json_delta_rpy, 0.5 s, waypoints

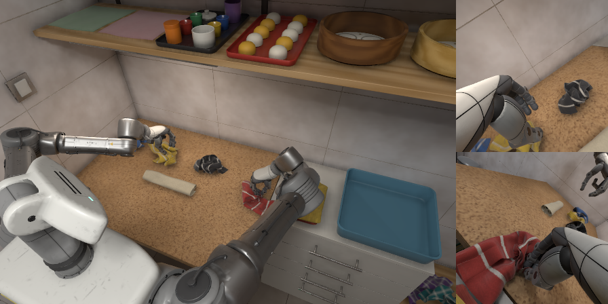R 702 -148 821, 0 -1 -100, -27 96 -1, 0, tips 18 46 133, 25 60 135, 7 58 134, -11 46 60. L 671 279 973, 8 -11 -99, -99 10 -10, 32, tips 15 -26 134, 26 -75 135, 7 -75 135, -11 -44 71. Base. Camera -28 -374 1806, 64 33 -69, 41 -91 -5

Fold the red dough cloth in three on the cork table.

{"right": {"position": {"x": -6.3, "y": 8.7, "z": 32.0}, "rotation": {"roll": 0.1, "pitch": 0.0, "yaw": 0.0}, "thumb": {"thumb_x": 1.0, "thumb_y": 13.0, "thumb_z": -4.9}, "index": {"index_x": -1.0, "index_y": -6.4, "index_z": -2.0}, "middle": {"middle_x": -0.7, "middle_y": -5.6, "middle_z": -2.7}, "ring": {"ring_x": 0.0, "ring_y": 0.2, "ring_z": 0.5}}, "left": {"position": {"x": -0.4, "y": 0.1, "z": 0.2}, "grip": 0.32, "thumb": {"thumb_x": 0.5, "thumb_y": 0.0, "thumb_z": 0.0}, "index": {"index_x": 0.0, "index_y": -0.1, "index_z": 0.0}, "middle": {"middle_x": 0.0, "middle_y": 0.1, "middle_z": 0.0}, "ring": {"ring_x": 0.0, "ring_y": -0.3, "ring_z": 0.2}}, "base": {"forward": 0.0, "left": -0.1, "turn_left": 0.0}}
